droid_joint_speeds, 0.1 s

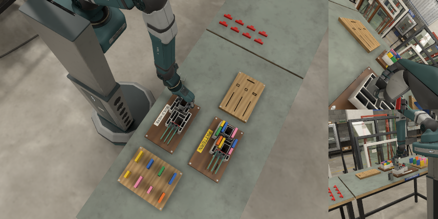R joints 94 55 121 -33 -7, 39 -474 952, -7 -1 -100, 3 -100 0, 28, tips 15 24 124, 21 68 126, 4 68 126. Torso joints 862. Base. Camera -357 -587 1960, 29 16 -94, 54 -84 2

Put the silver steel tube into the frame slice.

[0.01, 0.19, -0.10, -0.09, 0.00, 0.86, 0.000, 0.000, 0.000, 0.000, 0.000, 0.000, 0.000, 0.000, 0.000, 0.000, 0.000, 0.000, 0.00]
